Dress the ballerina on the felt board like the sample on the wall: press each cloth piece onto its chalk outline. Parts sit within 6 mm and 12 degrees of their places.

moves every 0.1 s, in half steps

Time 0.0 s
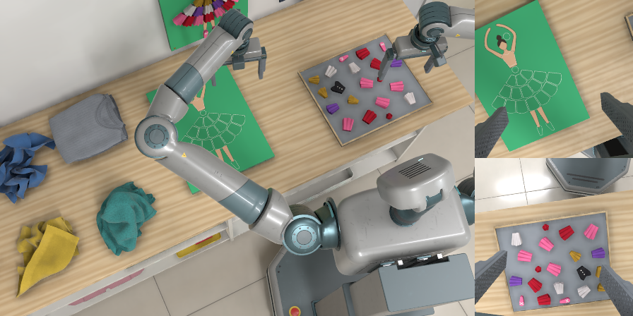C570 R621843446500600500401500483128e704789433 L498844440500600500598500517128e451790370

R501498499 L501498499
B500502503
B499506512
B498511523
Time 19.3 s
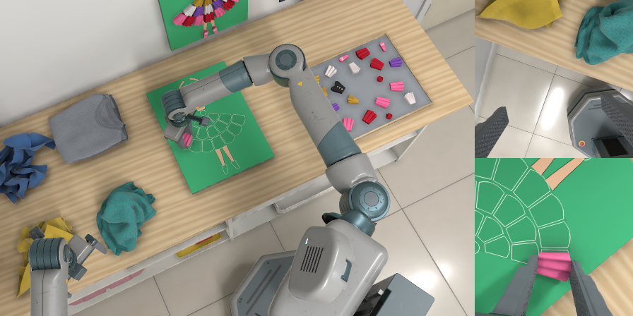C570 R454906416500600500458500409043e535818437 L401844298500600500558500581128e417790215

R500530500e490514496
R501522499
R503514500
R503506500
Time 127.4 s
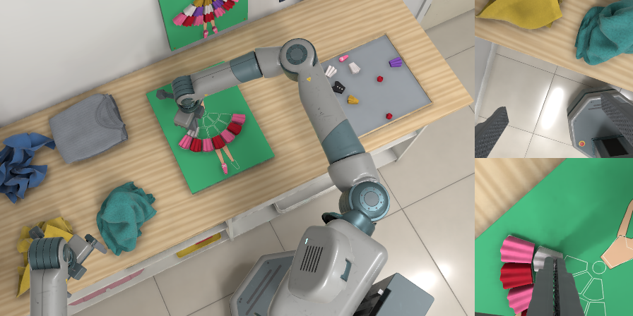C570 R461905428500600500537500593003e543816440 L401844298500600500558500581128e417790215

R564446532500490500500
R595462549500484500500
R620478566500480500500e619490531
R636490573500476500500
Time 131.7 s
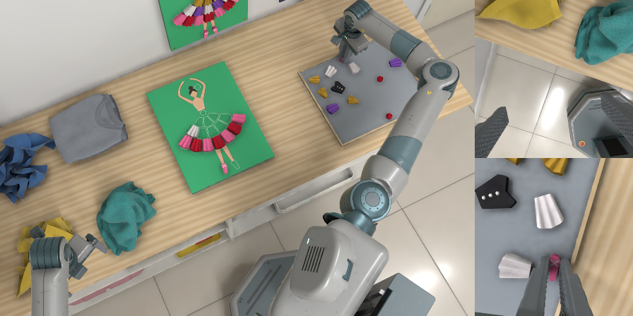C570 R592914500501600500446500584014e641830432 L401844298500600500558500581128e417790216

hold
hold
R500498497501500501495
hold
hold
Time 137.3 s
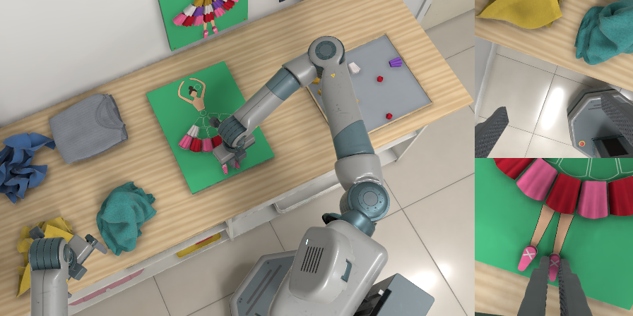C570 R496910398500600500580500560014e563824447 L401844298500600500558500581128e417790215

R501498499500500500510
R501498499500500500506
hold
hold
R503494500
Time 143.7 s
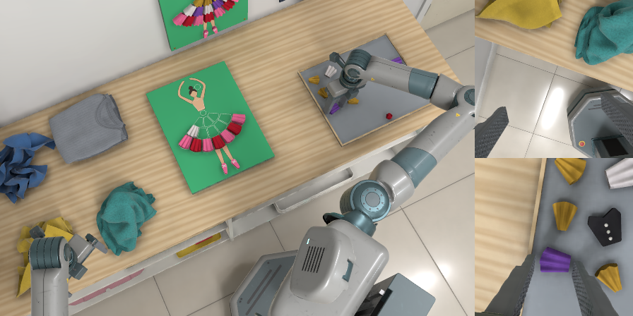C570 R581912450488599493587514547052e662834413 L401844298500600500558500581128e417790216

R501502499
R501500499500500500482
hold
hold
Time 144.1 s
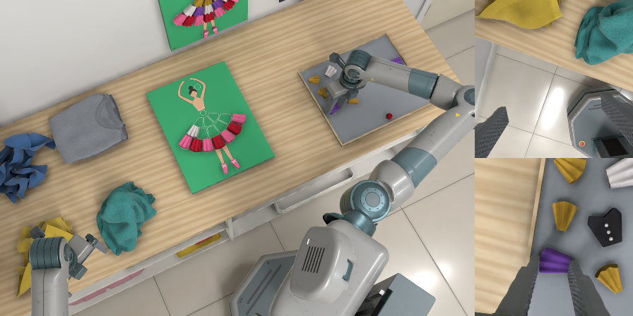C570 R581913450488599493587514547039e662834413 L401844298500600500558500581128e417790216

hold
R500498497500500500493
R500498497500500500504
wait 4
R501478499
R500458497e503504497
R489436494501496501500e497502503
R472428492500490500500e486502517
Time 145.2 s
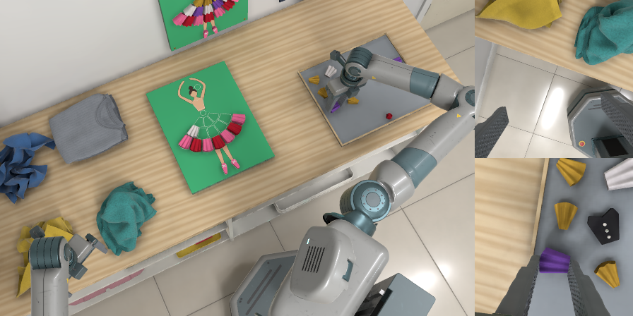C570 R581908449488599493587514548039e663834413 L401844298500600500558500581128e417790216

R436434485500482500500
R400448476500474500500
R366466468501466499500
R346482462500460500500
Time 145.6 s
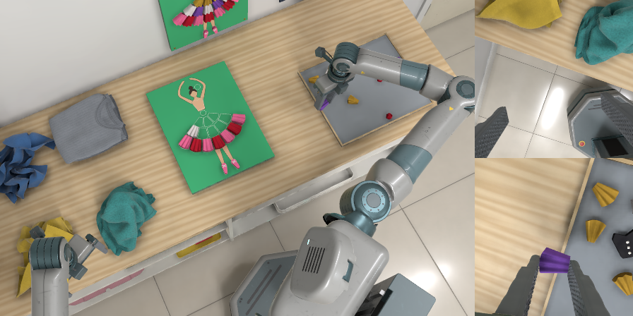C570 R567899447489599492580514558039e654832422 L401844298500600500558500581128e417790216

R337492459500456500500
R336496458499452501500e343466592
R334496457499448501500e335462584
R333496458500446503500
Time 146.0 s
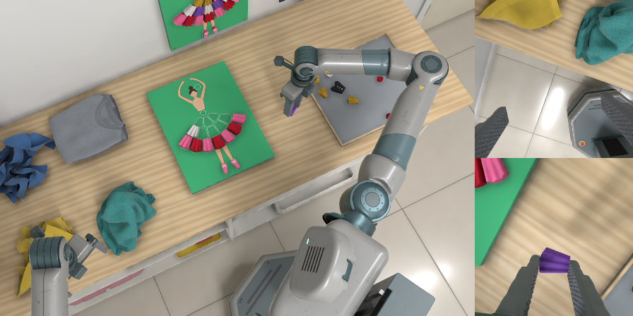C570 R540898440492599488562514578039e629826438 L401843298500600500558500581128e417790216

R333496461501446501500
R333496461501448501500
R333498458501448501500
R333498458500448503500e313482520
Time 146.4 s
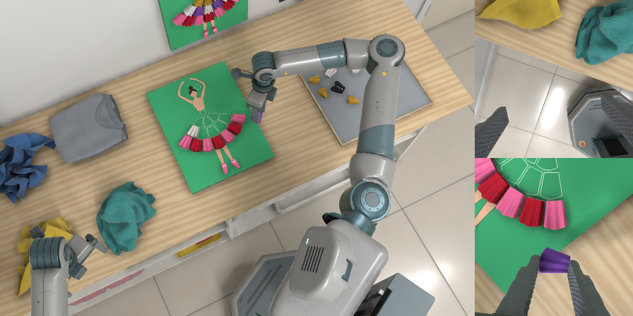C570 R512898434496599487535514593039e599822447 L401844298500600500558500581128e417790215

R334500459500450503500
R336500461500454503500
R346506462501460501500
R360512465501466501500
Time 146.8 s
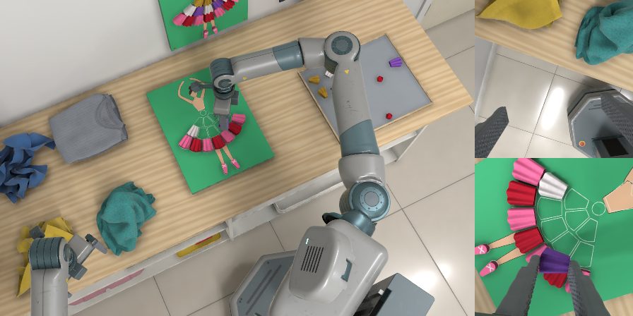C570 R484898428500599486509514599039e569820447 L401844298500600500558500581128e417790215

R394524473501476501500
R428530482500484503500
R463524492500492503500
hold
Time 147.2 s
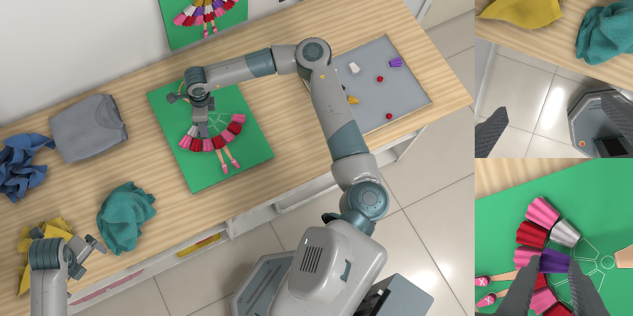C570 R470903424501599486497514599039e553823444 L401844298500600500558500581128e417790215

R497502500
hold
hold
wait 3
R504500501
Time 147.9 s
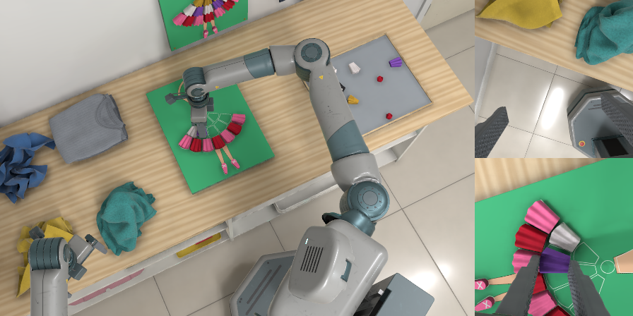C570 R469903425501599486497514599039e552823444 L401844298500600500558500581128e417790215

hold
hold
hold
hold
R503508497
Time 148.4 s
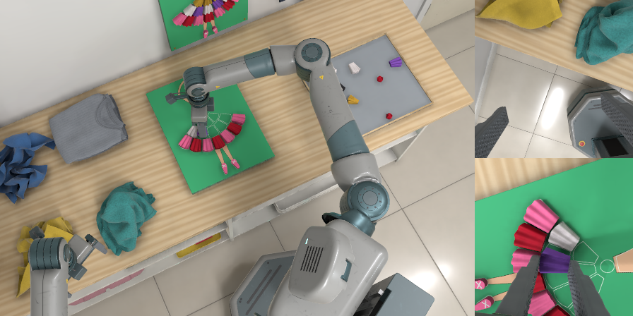C570 R469904425501599486497514599039e553823444 L401844298500600500558500581128e417790215

R504518499500502500500
R504528499
R503528500
R501522499
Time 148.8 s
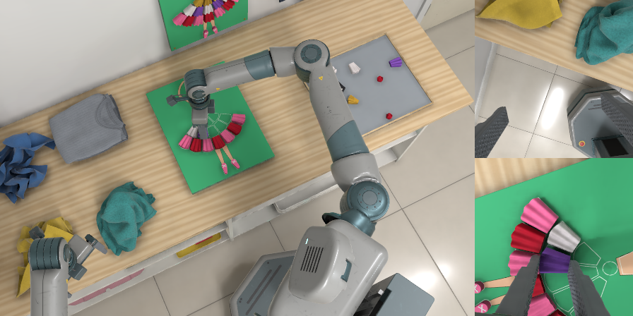C570 R470907425501599486498514599039e553825444 L401844298500600500558500581128e417790215

R500514500
hold
hold
R501500499
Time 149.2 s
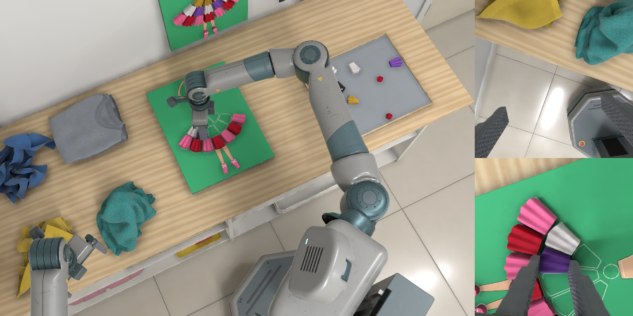C570 R469909425501599486498514599039e552826444 L401844298500600500558500581128e417790215

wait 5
R503500497
hold
hold
R503500497500500500510
R503500497500500500506
hold
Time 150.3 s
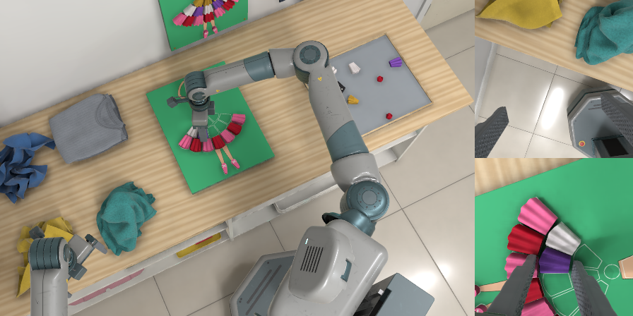C570 R469910424501599486498514599045e552826444 L401844298500600500558500581128e417790215

hold
R500496500
R500486500
R501478499501500501500e496486499
R501478499508500500500e494476497
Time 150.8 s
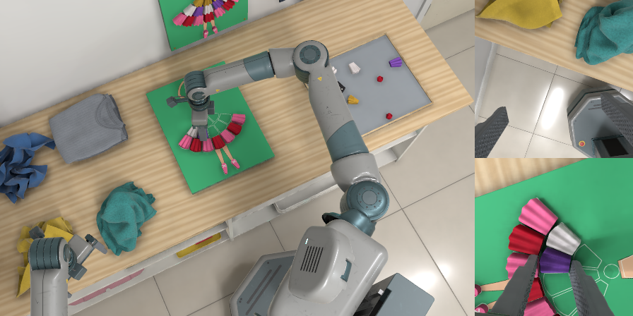C570 R469908424501599486498514599045e552826444 L401844298500600500558500581128e417790215

R503486500516500501478e487478496
R499494507521500501500
R496500513523500500500
R496502513517500500500
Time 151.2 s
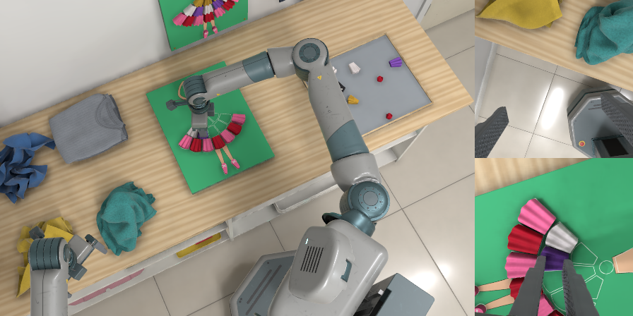C570 R469907425500600496498504600023e551822444 L401844298500600500558500581128e417790215

hold
hold
R503498500501500501483
hold
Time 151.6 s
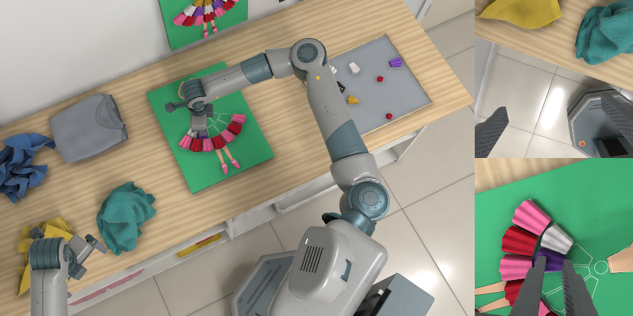C570 R468907426500600500498500600009e550821443 L401844298500600500558500581128e417790215

R501498499
hold
R501500499
R501506499
R503514500
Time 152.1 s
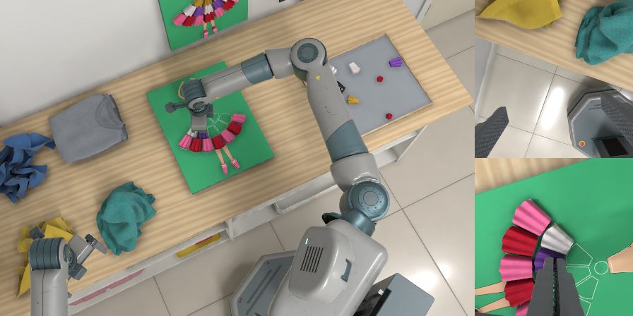C570 R468908426500600500498500600003e550822443 L401844298500600500558500581128e417790215

hold
hold
hold
hold
R503488500
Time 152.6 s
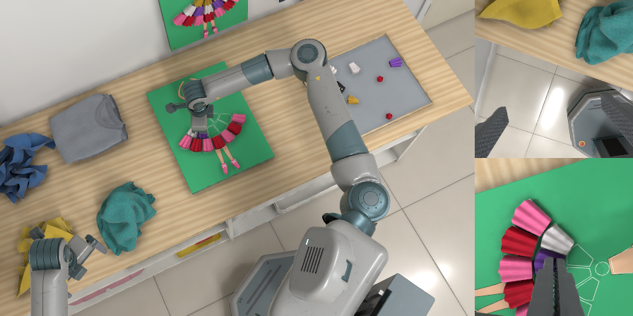C570 R468908426500600500498500600003e550822443 L401844298500600500558500581128e417790215

R504470501
R514448506500498500500
R531436514500496500540
R564446527497494500540
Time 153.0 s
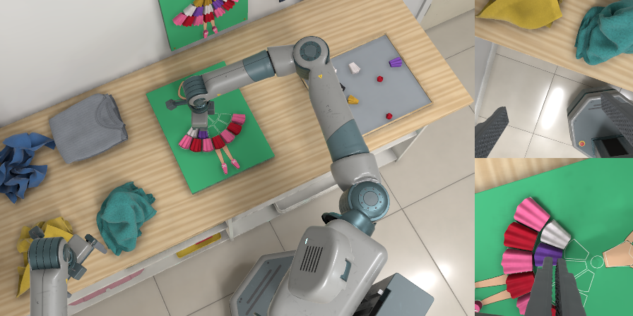C570 R470902427500600500497500600020e553819444 L401844298500600500558500581128e417790215

R595462544497492500532
R623480558496490499500
R639490565496488499500e639502519
R646496569496486499500e643506512
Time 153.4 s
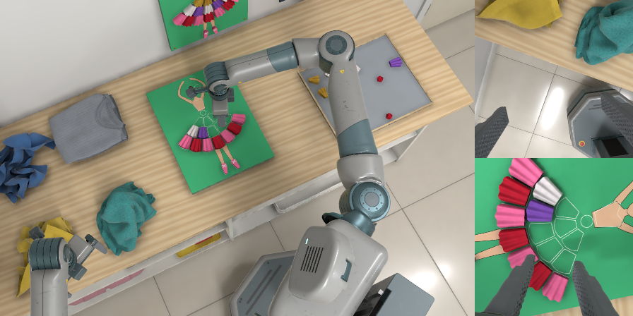C570 R488898436500600498491502600052e571818448 L401844298500600500558500581128e417790215

R647500567496486499500e643508504
R649502569496484499500
R647500567496484499500
R649502569496484499500
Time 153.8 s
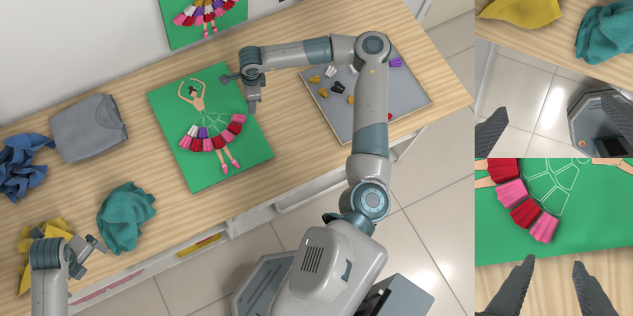C570 R512898447500600496483504598052e596820447 L401844298500600500558500581128e417790215

R649502569494482497500
R649502569494482497500
R647500567496482496500e609514467
R647500567497482497500e600512464
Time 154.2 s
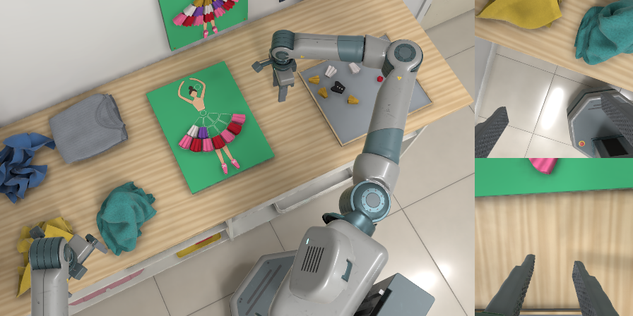C570 R536898459502600493473507596052e617824443 L401844298500600500558500581128e417790215

R647500567497482497500
R647502567497482497500
R649502569497482497500
R649502569497484497500
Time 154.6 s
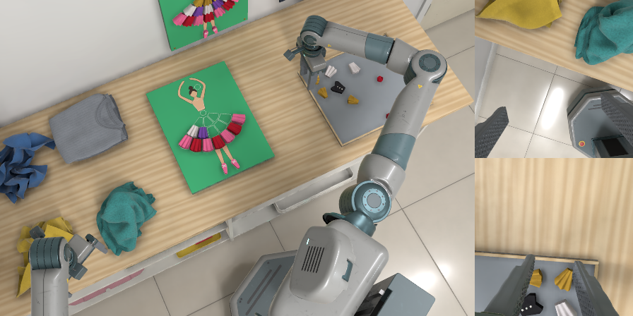C570 R560899470503600491463509592052e633827436 L401844298500600500558500581128e417790215

R649502569496484496500
R647502567496486496500
R644506567497486497500
R636514562497488497500
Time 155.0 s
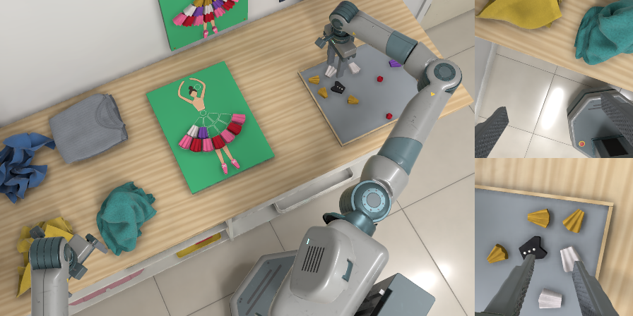C570 R585900482505599488456513589052e642829431 L401844298500600500558500581128e417790215

R620524555500488497500
R589534541500492497500
R558540527501494499500
R530530513
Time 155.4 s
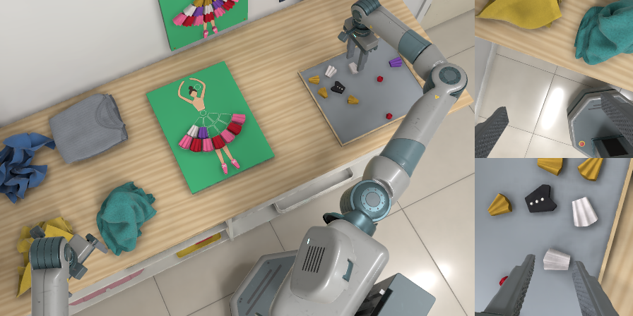C570 R601905490507599488451514586052e645830429 L402844298500600500558500581128e417790216

R513516504501498499500
hold
hold
hold
hold
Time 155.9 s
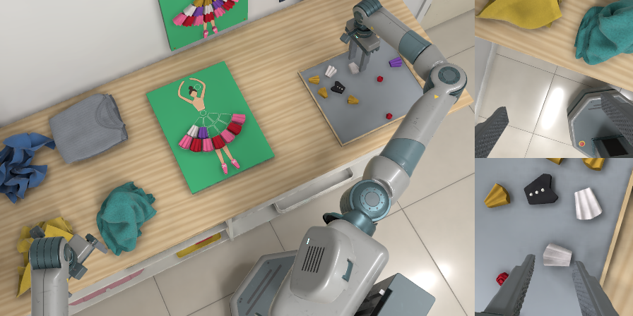C570 R603907491507599488450514586052e645830429 L401844298500600500558500581128e417790216

hold
R497496497
hold
hold
R500496497
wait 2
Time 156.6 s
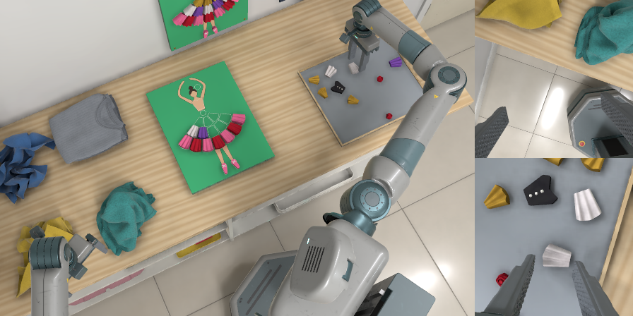C570 R602907491507599488450514586052e645830429 L401844298500600500558500581128e417790216

R500512497500504500500
R499526496500508500500
R500532494
R501524496
